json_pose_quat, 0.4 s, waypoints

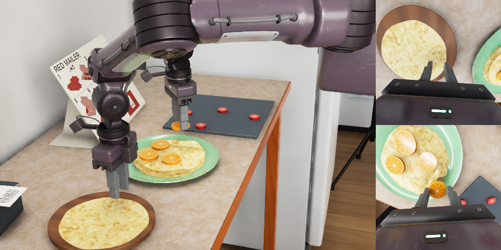R 518 -80 78, 0 0 -100, 68 -73 0, 45. L 520 259 58, 0 0 -100, -3 -100 0, 30. Base. Camera -18 1105 644, 36 -84 -41, -92 -38 -3
{"right": {"position": [0.518, -0.080, 0.078], "rotation": [0.000, -0.930, -0.368, 0.000], "gripper": 0.045}, "left": {"position": [0.520, 0.259, 0.058], "rotation": [0.000, 1.000, -0.015, 0.000], "gripper": 0.030}, "base": [0.000, 0.000, 0.000]}

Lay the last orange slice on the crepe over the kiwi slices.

{"right": {"position": [0.488, -0.018, 0.047]}, "left": {"position": [0.520, 0.260, 0.058]}}
